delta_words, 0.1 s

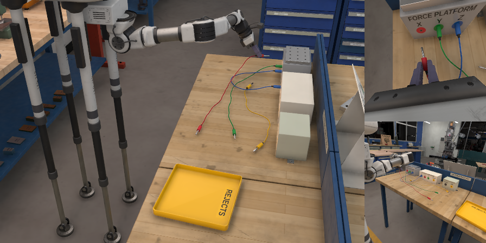R 376 885 1951, 56 82 -7, -11 -1 -99, 13. Base. Camera 971, -1 55 83, 100 1 0

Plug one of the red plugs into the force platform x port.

R right 33 down 18 away 2 cw 6 close 12 B500500500
